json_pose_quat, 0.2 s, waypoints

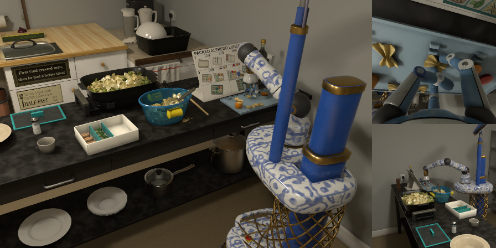R 599 -75 853, -1 -9 -100, -7 -99 9, 31, tips 0 29 102, 18 11 147, -18 11 147. Base. Camera -1022 857 1690, 82 -27 -50, -30 -95 2
{"arm": {"position": [0.599, -0.075, 0.853], "rotation": [0.044, 0.998, -0.036, -0.005], "gripper": 0.031, "thumb": [0.000, 0.029, 0.102], "index": [0.018, 0.011, 0.147], "middle": [-0.018, 0.011, 0.147]}, "base": [0.000, 0.000, 0.000]}

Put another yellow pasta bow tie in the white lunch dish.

{"arm": {"position": [0.599, -0.075, 0.851], "rotation": [0.044, 0.998, -0.038, -0.006], "gripper": 0.030, "thumb": [0.000, 0.029, 0.103], "index": [0.016, 0.009, 0.147], "middle": [-0.017, 0.010, 0.147]}}
